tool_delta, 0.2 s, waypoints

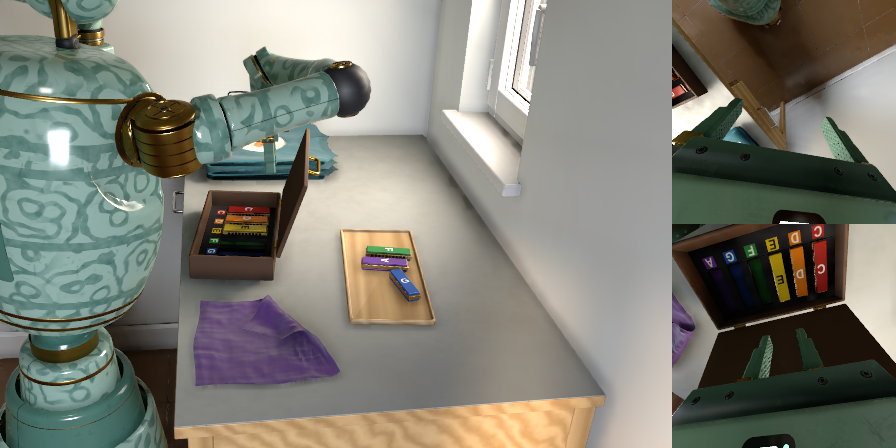R -111 655 1512, 6 100 3, -2 -3 100, 35. L -536 584 1709, 0 100 0, -82 0 57, 110. Base. Camera 1617, 2 47 88, 100 -4 0

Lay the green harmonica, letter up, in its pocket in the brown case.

R467497458500497501500 L500500500 B500500500
